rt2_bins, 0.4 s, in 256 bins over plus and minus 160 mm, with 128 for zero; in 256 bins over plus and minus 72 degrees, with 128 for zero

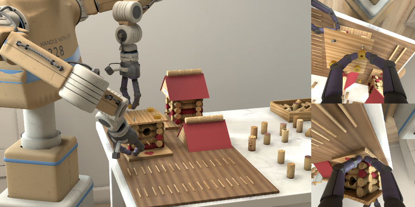R 292 36 36, 6 66 -75, -100 8 -1, 4, tips 0 -10 146, 0 10 147. L 258 162 158, 0 0 -100, -72 69 0, 15, tips 0 12 145, 0 -19 146. Base. Camera 706 -1444 658, -21 93 -29, 98 22 -1

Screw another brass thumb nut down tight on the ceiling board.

0 128 128 128 128 128 128 241 128 128 128 128 128 128 120 122 127 128 128 128 255 128 128 128 128 128 128 128 128 128
